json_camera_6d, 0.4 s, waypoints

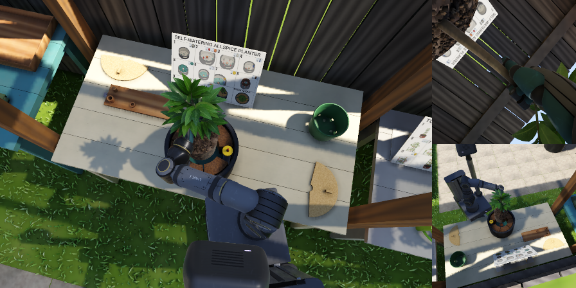R -19 -81 981, 89 -38 24, -44 -87 22, 0, tips 54 81 66, 19 39 47, 4 38 45. Base. Camera 1395, 0 -28 -96
{"arm": {"position": [-0.019, -0.081, 0.981], "rotation": [-0.130, 0.299, 0.946, -0.436, -0.874, 0.216], "gripper": 0.000, "thumb": [0.054, 0.081, 0.066], "index": [0.019, 0.039, 0.047], "middle": [0.004, 0.038, 0.045]}, "base": [0.000, 0.000, 0.000]}

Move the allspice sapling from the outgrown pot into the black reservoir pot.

{"arm": {"position": [-0.020, -0.079, 0.987], "rotation": [-0.141, 0.303, 0.943, -0.434, -0.875, 0.216], "gripper": 0.000, "thumb": [0.054, 0.080, 0.067], "index": [0.019, 0.041, 0.046], "middle": [0.004, 0.042, 0.043]}, "base": [0.001, -0.001, 0.000]}
